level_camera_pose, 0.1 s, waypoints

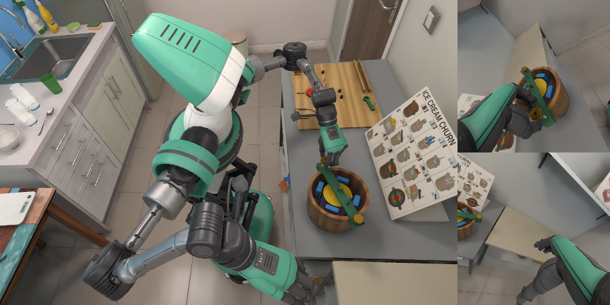R 22 574 125, 0 100 0, 94 0 -33, 96, tips 15 -12 123, 21 106 124, 4 106 125, -13 107 122, -28 104 102. L 242 806 544, 1 100 0, -27 0 96, 22, tips 15 -27 124, 24 -63 125, 6 -64 125, -10 -43 56, -22 -42 51. Base. Camera 1004, -10 80 60, 99 13 0
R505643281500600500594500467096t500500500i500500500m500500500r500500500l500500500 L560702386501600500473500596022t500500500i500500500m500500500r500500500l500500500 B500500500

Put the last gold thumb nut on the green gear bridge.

R505643282500600500595500468096 L560702386501600500472500596007t501489497i499507498m500505498r500501501l501501501
